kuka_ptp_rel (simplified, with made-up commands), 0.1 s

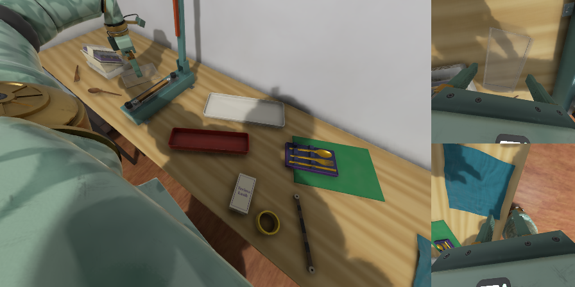R joints 136 96 -89 130 -130 139 -142, 402 -416 175, -1 0 -100, -81 -58 0, 40. L joints 92 92 -74 64 -118 102 -73, 427 710 51, -2 -1 -100, -24 -97 2, 105. Torso joints 75. Base. Camera 252 49 424, 36 37 -86, 72 -69 0

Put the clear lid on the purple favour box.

L: PTP_REL {A1 0.00, A2 -0.03, A3 -0.01, A4 -0.05, A5 0.00, A6 -0.01, A7 -0.02}
